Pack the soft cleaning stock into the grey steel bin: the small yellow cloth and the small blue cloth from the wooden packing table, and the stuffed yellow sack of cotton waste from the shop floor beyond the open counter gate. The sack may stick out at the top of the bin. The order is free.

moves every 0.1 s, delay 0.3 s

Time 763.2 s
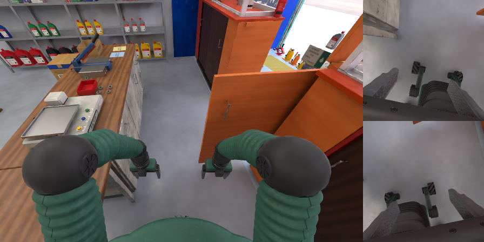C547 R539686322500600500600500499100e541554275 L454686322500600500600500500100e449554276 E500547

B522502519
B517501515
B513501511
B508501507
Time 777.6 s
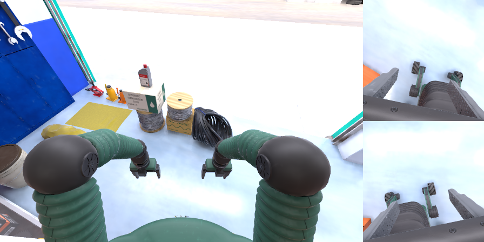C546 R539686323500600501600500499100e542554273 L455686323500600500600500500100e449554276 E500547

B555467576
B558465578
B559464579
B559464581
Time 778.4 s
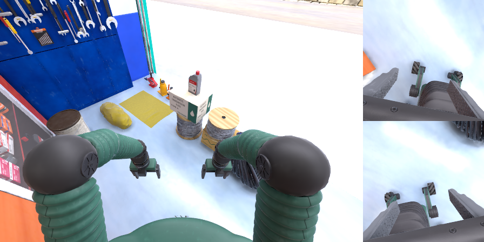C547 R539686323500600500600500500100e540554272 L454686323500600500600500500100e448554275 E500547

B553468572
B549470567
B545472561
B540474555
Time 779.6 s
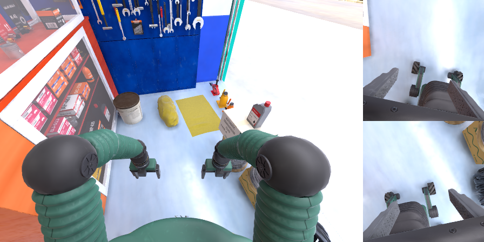C547 R539686322500600500600500500100e541554274 L454686322500600500600500500100e448554275 E500547

hold
hold
hold
B501500500
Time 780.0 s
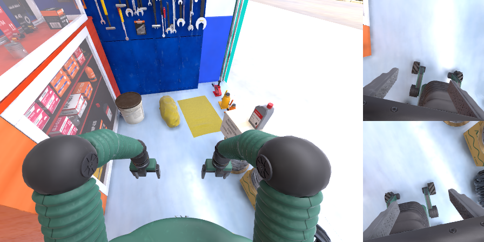C547 R539686323500600500600500500100e541554276 L454686323500600500600500500100e449554276 E500547

B504500500
B509501501
B514501501
B519501501
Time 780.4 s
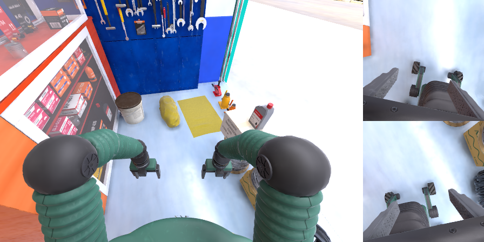C547 R539686323500600501600500499100e542554276 L454686323500600500600500500100e449554277 E500547

B524502501
B529502501
B533502502
B538503502
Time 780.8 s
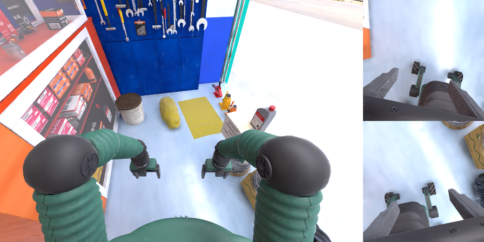C547 R539686323500600501600500499100e542554275 L454686323500600500600500500100e449554276 E500547

B542504502
B546503502
B550503503
B553504503
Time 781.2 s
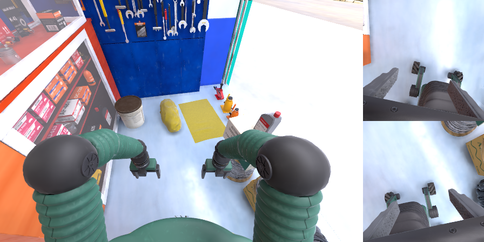C547 R539686323500600501600500499100e542554274 L454686323500600500600500500100e449554275 E500547

B556505503
B560505503
B563504503
B565504503
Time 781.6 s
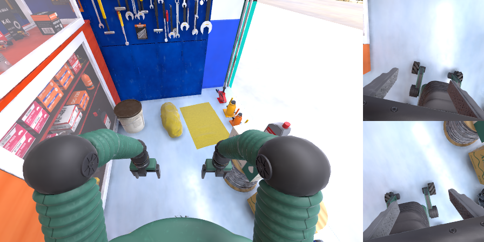C547 R539686323500600500600500499100e542554273 L454686323500600500600500500100e449554274 E500547

B567505504
B569505504
B570505503
B571506503
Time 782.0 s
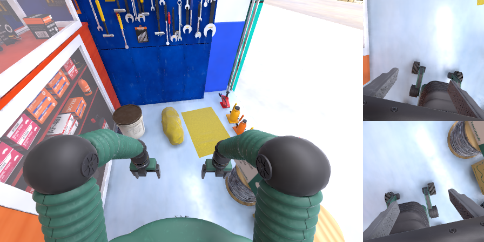C547 R539686323500600500600500499100e542554272 L454686323500600500600500500100e450554273 E500547

B572506504
B573505504
B573505504
B573505504
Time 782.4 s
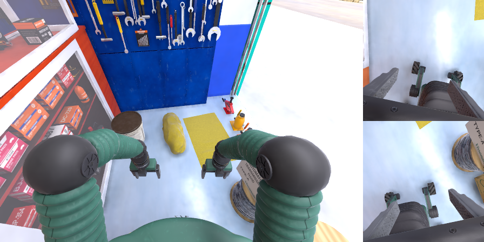C547 R539686323500600500600500499100e542554272 L454686323500600500600500500100e450554273 E500547

B572505504
B571506504
B570506503
B569505503
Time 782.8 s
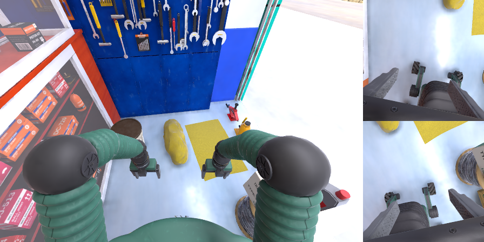C547 R539686323500600500600500499100e542554272 L454686323500600500600500500100e450554272 E500547

B567505503
B564505503
B562504503
B559504503
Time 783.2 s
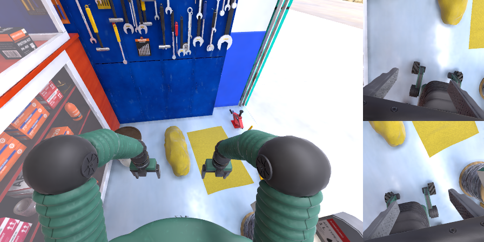C547 R539686322500600500600500499100e542554272 L454686323500600500600500500100e450554273 E500547

B556504503
B552504503
B548504503
B545503503
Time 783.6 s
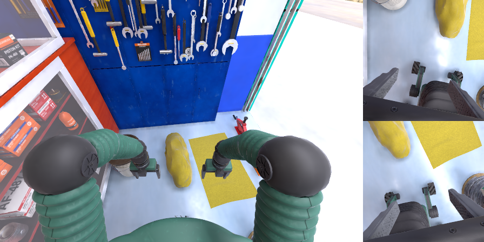C547 R539686322500600500600500499100e542554272 L454686323500600500600500500100e450554273 E500547

B541503502
B537503502
B532502502
B527502501
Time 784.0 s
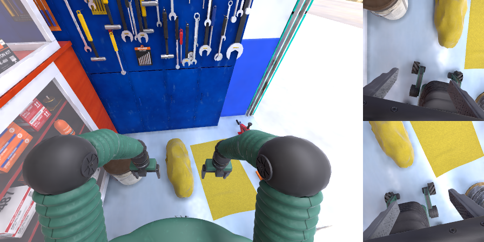C547 R539686322500600500600500499100e542554273 L454686323500600500600500500100e450554274 E500547

B523502501
B518501501
B513501501
B508501500
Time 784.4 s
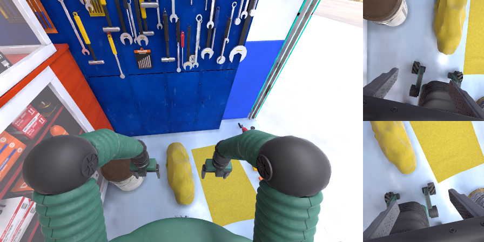C547 R539686322500600500600500499100e542554274 L454686323500600500600500500100e449554275 E500547

hold
hold
hold
hold
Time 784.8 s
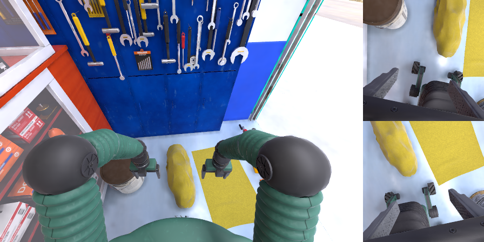C547 R539686322500600500600500499100e542554275 L454686322500600500600500500100e449554276 E500547

R500502500e500504501 L500502500e500504501
R500506500e500508501 L500506500e500508501
R500509499e500511501 L500509499e500511501
R500512499e500514501 L500512499e500514500
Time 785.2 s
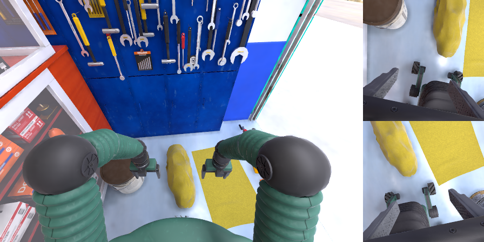C547 R539686323500600500600500499100e542554276 L454686323500600500600500500100e449554276 E500547

R500515499e500517500 L500515499e500517500
R500518499e500520500 L500518499e500520500
R500521499e500522502 L500521499e500522502
R500524499e500524504 L500524499e500524504
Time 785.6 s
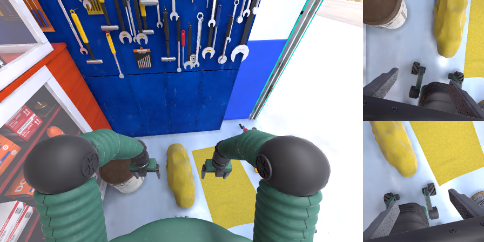C547 R539686323500600500600500499100e542553276 L454686323500600500600500500100e449553277 E500547

R500525500e499524505 L500525499e500524505
R500522499e499522503 L500522499e500522503
R500519499e500520501 L500519499e500521501
R500518499e500520500 L500518500e500520500
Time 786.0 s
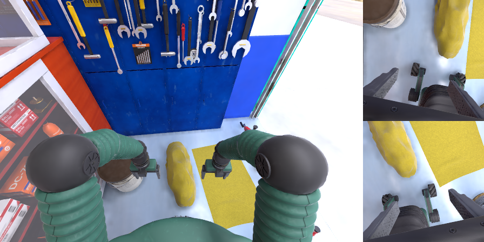C547 R539687323500600500600500499100e542553277 L454687323500600500600500500100e449554277 E500547

R500519500e500521500 L500518500e500521500
R500519500e500522500 L500519500e500521500
R500520499e500522501 L500520499e500522501
R500519499e500521500 L500519499e500521501
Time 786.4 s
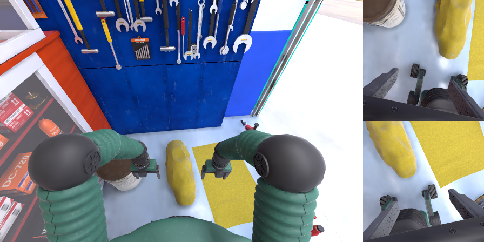C547 R539688323500600500600500499100e541554278 L454688323500600500600500500100e449554278 E500547

R500518499e500520500 L500518499e500521500
R500519499e500521501 L500519499e500521501
R500519499e500521501 L500520499e500521501
R500519500e500521501 L500519500e500521501
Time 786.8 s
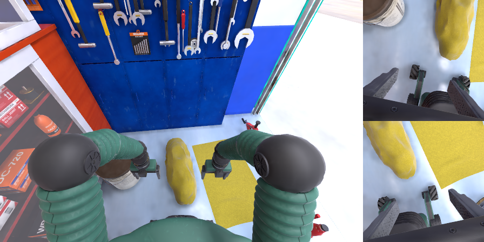C547 R539688323500600500600500499100e541554277 L454687323500600500600500500100e449554278 E500547

R500518500e500521500 L500518500e500521500
R500520499e500522501 L500520499e500521501
R500520499e500521501 L500520499e500521501
R501519499e500521501 L500519499e500521501
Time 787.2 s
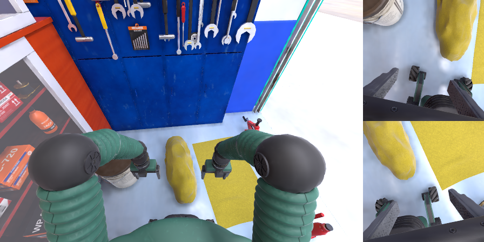C547 R539688323500600500600500499100e541554277 L454688323500600500600500500100e449554278 E500547

R501518500e500521500 L500518500e500520500
R500518500e500521500 L500518500e500521500
R500520500e500522501 L500520500e500521501
R500520499e500521501 L501519499e500521501
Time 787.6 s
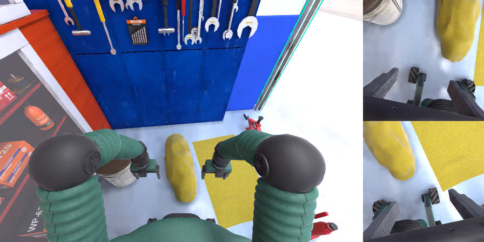C547 R539688323500600500600500499100e541554277 L454688323500600500600500500100e449554278 E500547

R500519499e500520500 L500518499e500520500
R500517499e500520499 L500517499e500520499
R500518499e500521500 L500519499e500521500
R500520500e500522501 L500520499e500522501
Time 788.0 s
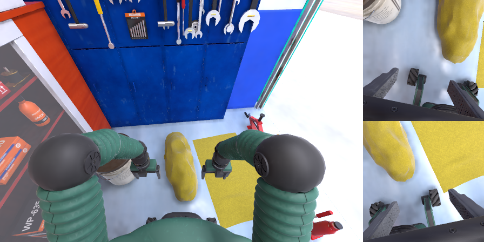C547 R539688323500600500600500499100e541554277 L454688323500600500600500500100e449554278 E500547

R500520500e500522501 L500520500e500522501
R500519500e500521500 L500520500e500522501
R500520499e500522501 L500520499e500522501
R500521499e500522502 L500521499e500522501
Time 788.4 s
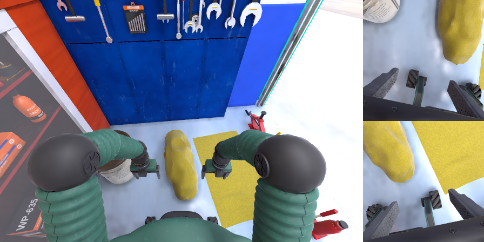C547 R539687323500600500600500499100e541554277 L454687323500600500600500500100e449554278 E500547

R500521499e500522501 L500520500e500522501
R500519500e500521500 L500519500e500521500
R500518500e500521500 L500518500e500521500
R500519500e500521500 L500519499e500521500
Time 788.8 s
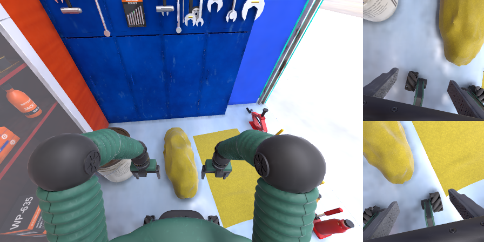C547 R539688323500600500600500499100e541554277 L454688323500600500600500500100e449554278 E500547

R500520499e500521500 L500519499e500521500
R500518499e500521499 L500518499e500521499
R500514500e500519497 L500515500e500520497
R500511500e500516497 L500512500e500516498
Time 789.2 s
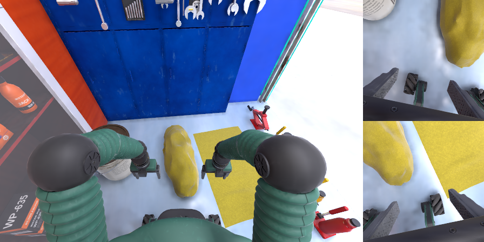C547 R539687323500600500600500499100e541554277 L454687323500600500600500500100e449554278 E500547

R500508499e500511499 L500508500e500511499
R500505499e500507501 L500505500e500506501
R500502500
hold
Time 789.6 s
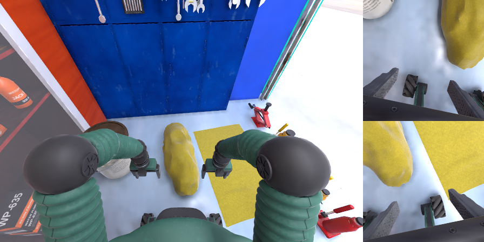C547 R539685323500600500600500499100e541554276 L454686323500600500600500500100e449554277 E500547

hold
hold
R500501505503497499500 L500501502503502501500
R501504510507494497497 L499503506506505502497
R502506515510491496500 L499504509508508503500
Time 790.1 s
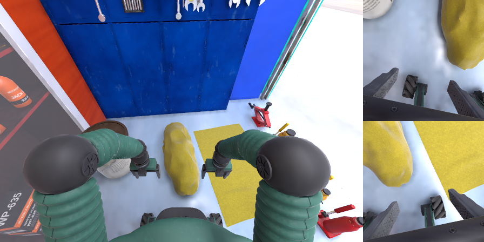C547 R539686323500600500600500499100e542554276 L454686323500600500600500500100e449554277 E500547

R503507519512489495500 L499505511510510504500
R502507520513487495500 L499506512511510505500
R502507520514487495500 L499506512512510505500
R502507520514488495500 L500505512512510505500
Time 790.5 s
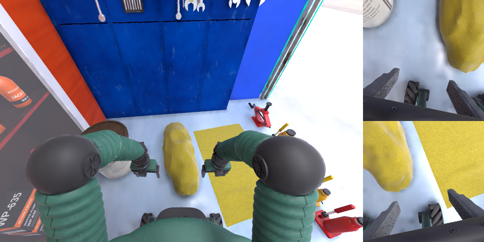C547 R540688327503600509600496507097e540555277 L454687325498600507600503493097e451554277 E500547

R501506520514488495497 L500505512511510504500
R501506520514488494500 L500505512511510504497
R501505519513488495500 L499504511511509504500
R501503512509493497500 L499502507507506503500
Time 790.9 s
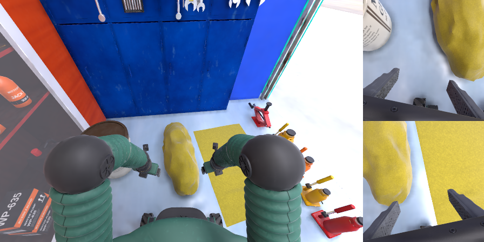C547 R541691336507596529596486524097e535557279 L454690331493597524597512479097e457555277 E500547

R501500504 Le506503501
R500498500501500499500 Le498500501
R500499502502498499500 L500499501502501501500e498501502
R500503510506494497500 L500502505506505502500
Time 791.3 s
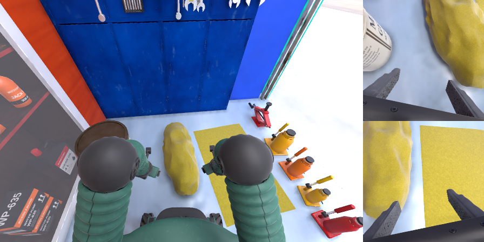C547 R541694343507589545590475535094e526561282 L453693335493592538593520469094e467558278 E500547

R501506517511490496497e490516515 L500504509509508504500
R501506520513488495500e492519519 L500505512511510504500
R501505519514488495500e492522520 L500504512511510504497e510514514
R500505519514487495500e493525521 L500504512511510504500e506515516
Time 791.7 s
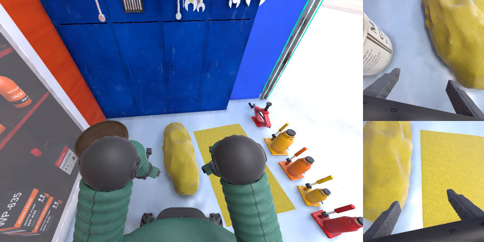C547 R541694345507587549588472538094e523563283 L453693336493591542592523467094e467559280 E500547

R501505519513487495500e497525521 L500505511511510505500e508518517
R500505517509485497500e506521520 L501505511512510505500e509521518
R498505515504483499500e514516518 L501504511511510504500e505522519
R498505513502482500500e520512516 L501504511510511503500e502522520
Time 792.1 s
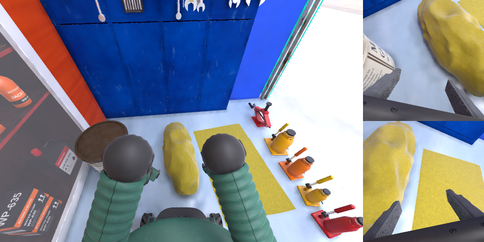C547 R541697354502575566578457546091e520572291 L453696342494582556584534458091e472565285 E500547

R498505512501482500500 L501505511508512503500
R498505512500481499500 L502506511504513502500
R498505512500481499500 L503506510501515501500
R498505511500481500500 L502507509500516500500
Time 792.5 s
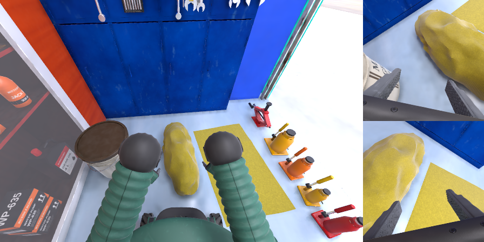C547 R541700360488570570564451560091e525579299 L454698346499572569575546452091e474573293 E500547

R498505511500481500500 L502507509500515500500
R499505511500481500500 L502506510500515500500
R499505510500482500500 L502507510500516500500
R499505510500482499500 L502507509500516501500
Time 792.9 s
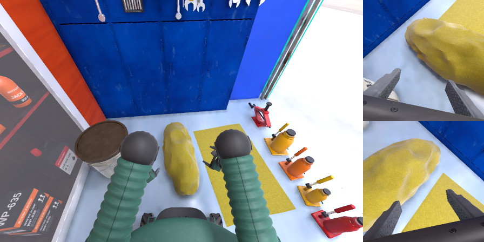C547 R539703366470570564544450575091e534584304 L455701351513570570562549439091e470579299 E500547

R499505511500482499500 L502507508500515501500
R499505511500482500500 L502506509500515500500
R500505510500481500500 L501507509500515500500
R500505510500481499500 L501507508499516501500
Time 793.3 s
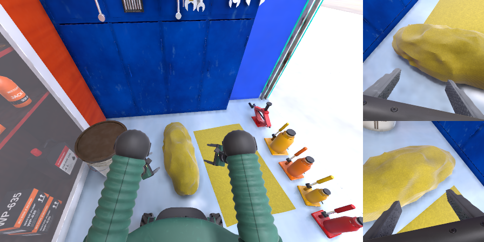C547 R539706370454571554521450584091e541590308 L456705355528571565546550426091e463584304 E500547

R499505509501483499500 L502506508499515501500
R500504507501487500500 L501505506500511500500
R500502505500491500500 L501503504500508500500
L500500502
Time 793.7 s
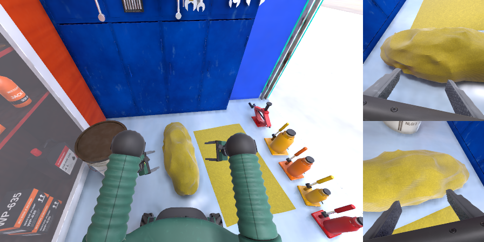C547 R538709375441571538496451587091e545599312 L456709359541571557527550418091e458589307 E500547

hold
hold
hold
hold
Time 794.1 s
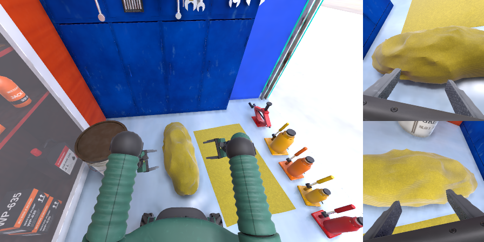C547 R538711377437572529483451585091e548606313 L457711361548572551516549415091e456592309 E500547

hold
R499498500
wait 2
R500512500 L500512500
R499528500 L500528500
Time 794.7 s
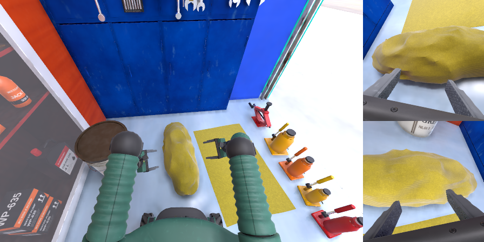C547 R538711377437572530484450585091e548606313 L457711361548572551517549415091e456592309 E500547

R499543499 L501543500
R500549499 L501549500501500500500
R500554499 L500553499
R499554499501500500500 L500554499e496554506
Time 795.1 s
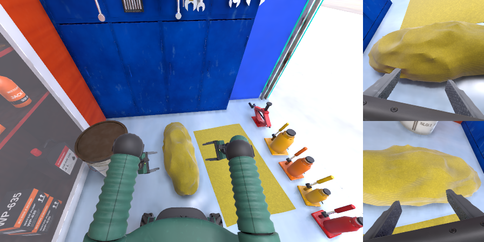C547 R538719377437572529484451585091e549611314 L457719361548572551516549415091e455597311 E500547

R498554499 L501554500
R494551498 L505552501
R479539495501501499500 L521539504
R464524493 L537524507
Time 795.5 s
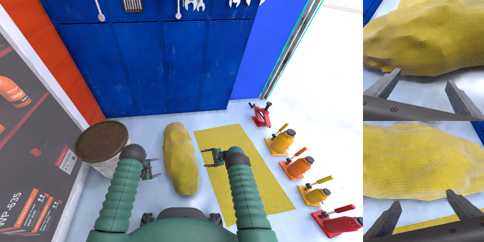C547 R537742377436571529483451585091e553631314 L457742361548571551516550415091e452618315 E500547

R462510493 L538510507
R469502494 L529502505
R476500496 L520499503
R481500497500500502497 L515498502500502500497
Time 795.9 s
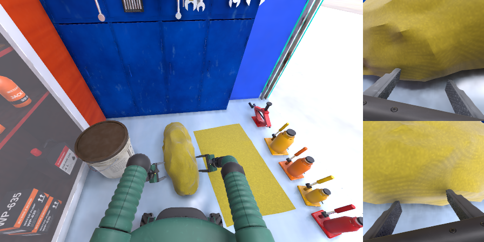C547 R528757375437572529483450585091e551647311 L468758364548571551517550415091e455635314 E500547

L513498501500503499496
hold
hold
hold
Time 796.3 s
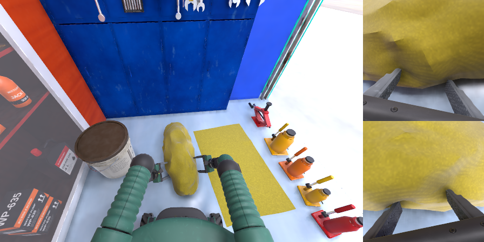C547 R525757374440574530482450585088e547643312 L471758364545572552517550415088e459634314 E500547

R484500497 L512498502
R483499497 L513498503
R483500498500499504490 L514498502501502498490
R483500498500499504490 L514498502501502498490
R483500498500499504490 L514497502500502498490
R482500498500499504490 L515497502500502498490
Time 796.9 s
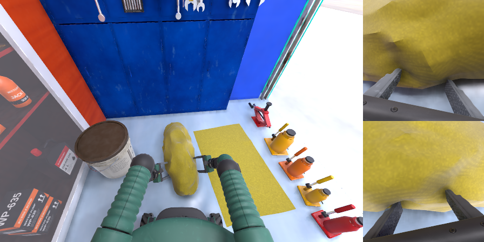C547 R524757374440574530482450585088e546643313 L471758365545573552517550415088e459634314 E500547

R482500498500499504490 L515498503501503497490
R482499498500499504493 L515498503501503497500
hold
hold
